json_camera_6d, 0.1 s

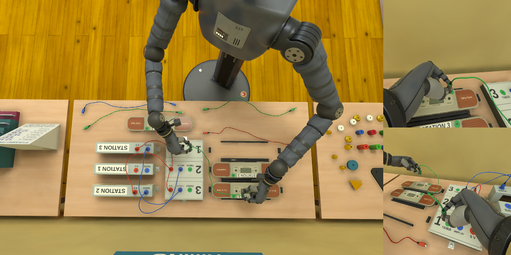R -12 93 1111, 65 12 75, 0 99 -16, 0, tips 16 36 124, 17 58 126, 7 45 63, -10 43 56, -22 42 51. L 243 313 1084, -63 22 75, -16 -97 15, 0, tips 14 -37 124, 16 -57 125, 7 -45 63, -10 -43 55, -22 -41 51. Base. Camera 1261, 0 -15 -99
{"right": {"position": [-0.012, 0.093, 1.111], "rotation": [0.757, -0.101, -0.645, 0.000, 0.988, -0.155], "gripper": 0.000, "thumb": [0.016, 0.036, 0.124], "index": [0.017, 0.058, 0.126], "middle": [0.007, 0.045, 0.063], "ring": [-0.010, 0.043, 0.056], "little": [-0.022, 0.042, 0.051]}, "left": {"position": [0.243, 0.313, 1.084], "rotation": [-0.761, 0.027, -0.648, -0.164, -0.975, 0.152], "gripper": 0.000, "thumb": [0.014, -0.037, 0.124], "index": [0.016, -0.057, 0.125], "middle": [0.007, -0.045, 0.063], "ring": [-0.010, -0.043, 0.055], "little": [-0.022, -0.041, 0.051]}, "base": [0.000, 0.000, 0.000]}

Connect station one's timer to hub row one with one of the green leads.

{"right": {"position": [-0.015, 0.102, 1.142], "rotation": [0.717, -0.093, -0.691, -0.014, 0.989, -0.147], "gripper": 0.000, "thumb": [0.018, 0.054, 0.118], "index": [0.019, 0.039, 0.119], "middle": [0.007, 0.045, 0.063], "ring": [-0.010, 0.043, 0.056], "little": [-0.021, 0.041, 0.051]}, "left": {"position": [0.224, 0.335, 1.117], "rotation": [-0.711, 0.007, -0.703, -0.165, -0.974, 0.157], "gripper": 0.000, "thumb": [0.019, -0.065, 0.111], "index": [0.022, -0.029, 0.111], "middle": [0.007, -0.045, 0.063], "ring": [-0.010, -0.043, 0.055], "little": [-0.021, -0.041, 0.051]}, "base": [0.000, 0.000, 0.000]}
